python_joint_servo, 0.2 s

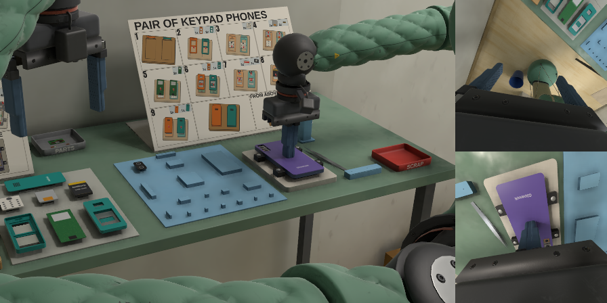R joints 114 61 -109 128 -80 85 87, 597 -270 38, 0 0 -100, 39 92 0, 0. L joints 119 65 -83 120 -61 112 -118, 550 328 301, 0 0 -100, 0 -100 0, 110. Torso joints 488. Camera -111 798 604, 58 -71 -41, -77 -64 3
right.servo_j([1.992, 1.072, -1.895, 2.228, -1.392, 1.491, 1.518])
right.gripper.move(0.000)
left.servo_j([2.083, 1.126, -1.442, 2.091, -1.060, 1.952, -2.061])
left.gripper.move(0.110)
torso.move(0.488)

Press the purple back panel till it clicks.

right.servo_j([2.016, 1.040, -1.896, 2.203, -1.365, 1.492, 1.521])
right.gripper.move(0.028)
left.servo_j([2.085, 1.127, -1.441, 2.092, -1.058, 1.953, -2.059])
